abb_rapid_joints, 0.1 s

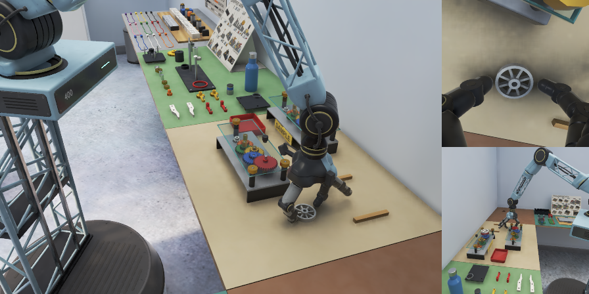R joints 9 56 5 95 -5 28 -46, 766 -57 21, 3 2 -100, 71 70 3, 66, tips 0 -46 172, 30 125 157, 0 44 175, -30 125 157. Torso joints 558. Base. Camera 669 -787 666, -14 83 -54, 99 17 0
MoveAbsJ [8.7,56.4,4.8,94.5,-5.4,27.9,-46.0], vmax, fine, tool0;
g_MoveTo 66.1;
Set_thumb [0.0,-45.6,171.8];
Set_index [30.3,124.6,156.9];
Set_middle [0.0,43.8,174.6];
Set_ring [-30.3,124.8,156.9];
Set_torso [558.3];
Set_base [0.0,0.0,0.0];

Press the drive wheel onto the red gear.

MoveAbsJ [8.7,56.9,4.9,94.4,-5.4,27.5,-46.1], vmax, fine, tool0;
g_MoveTo 58.5;
Set_thumb [0.0,-40.6,163.8];
Set_index [30.3,124.6,157.0];
Set_middle [0.0,38.8,166.6];
Set_ring [-30.3,124.7,156.9];
